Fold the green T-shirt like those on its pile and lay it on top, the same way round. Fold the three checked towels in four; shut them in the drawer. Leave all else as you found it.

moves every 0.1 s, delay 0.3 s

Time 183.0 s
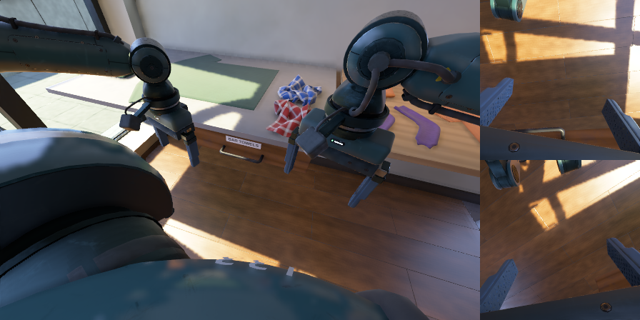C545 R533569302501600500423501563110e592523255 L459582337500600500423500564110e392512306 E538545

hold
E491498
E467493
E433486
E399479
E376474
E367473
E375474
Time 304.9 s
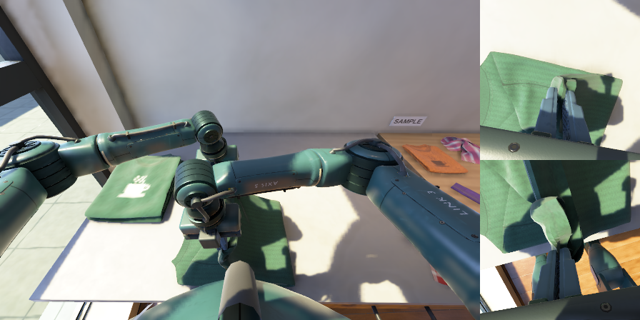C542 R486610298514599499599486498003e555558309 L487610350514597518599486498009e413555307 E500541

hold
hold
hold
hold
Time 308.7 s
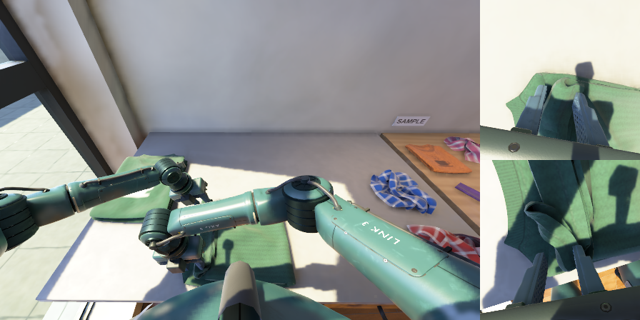C542 R462642298514599500599486498033e529572300 L464642350526595517597474498033e395569293 E500541

R492486500500500507503 L493486500500500509503
R498483501500500504500 L498483500500500505500
R500481500500500502500 L500481500500500503500
R503478500500500501500 L501478500500500502500
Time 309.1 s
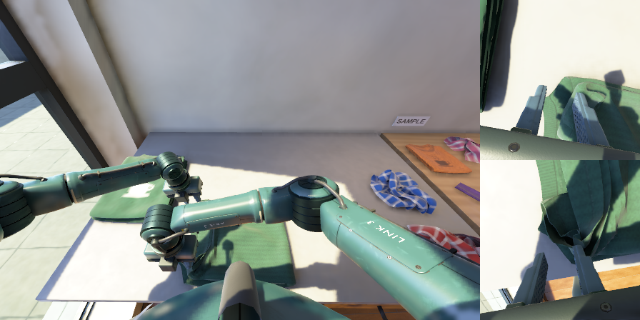C542 R455639298497600500600503498033e532572301 L456639351509598517600491498033e395565295 E500541

R505476501500500501500 L502476501500500502500
R507476501 L503476501
R508478501500500501503 L504477501499500501500
R508482501 L504482500499500501503
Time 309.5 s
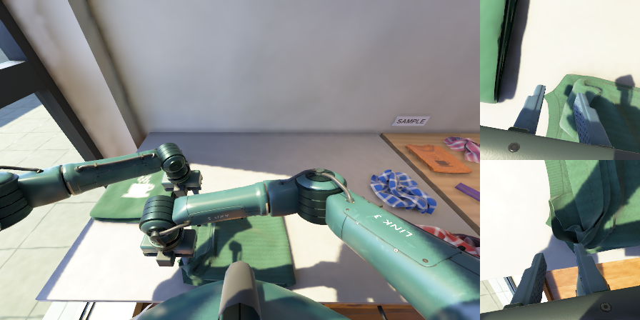C542 R455631299493600500600507498036e535569303 L456631351503598518600497498036e395562296 E500541

R506487500 L504487501500501501500
R503494500500500500500 L502494500
R501498500
L500500500
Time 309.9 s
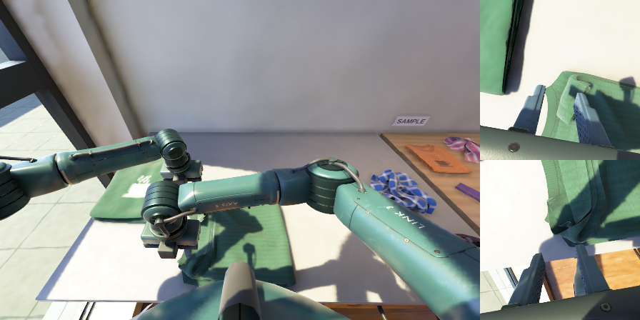C542 R459621299491600500600509498039e539565306 L457621351501599517600499499039e396558298 E500541

hold
hold
hold
hold
hold
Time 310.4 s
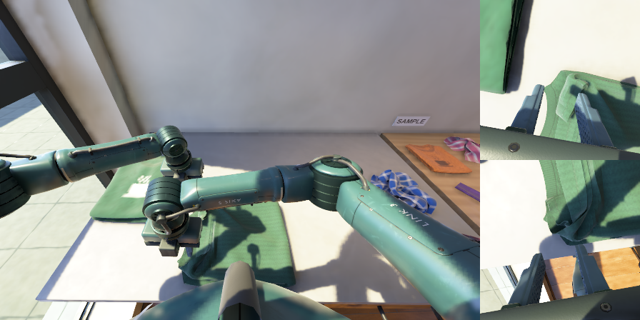C542 R459620299491600500600509498039e540564306 L458620351501598517600499498039e396557298 E500541

L499500500
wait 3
R507502499500500501500 L507501499500499501500
R515503498501500501500 L516503498499499502500
R525505498502501502500 L527505497499500503500
R532506497502501502500 L534507496499500504500
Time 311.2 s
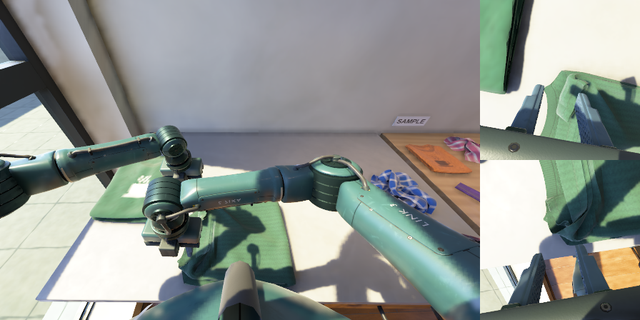C542 R459620299491600500600509498039e541565306 L458620351501598517600500498039e397558298 E500541

R535508495502500502500 L536508494499500504500
R535507495502500502500 L537507494500500504500
R535507496502500502500 L536507495500500504500
R535507496503500502500 L537507495499500503497e537502512
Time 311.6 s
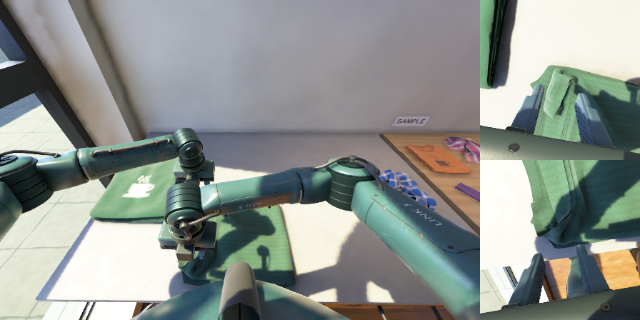C542 R470622298489599503599512498039e554566307 L469623349496599516600504499039e408560304 E500541

R535508495502501502500 L537508495499500503500
R535507495502501502500 L537507495500500504500
R535507496502500502500 L537507494500500504500
R534507496503500502497 L537507494499500504500
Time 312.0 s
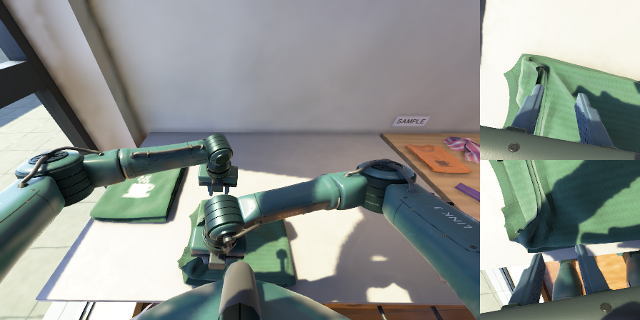C542 R483625296486599507599515498039e566567305 L483625347491598516600509499036e419561308 E500541

R535507496502501501497 L537507494499500503500
R534507496502501502500 L536507495499500503500
R531506496502500502500e535495482 L533506496500500503500
R527505496502500501500e529494484 L529505496500500503500
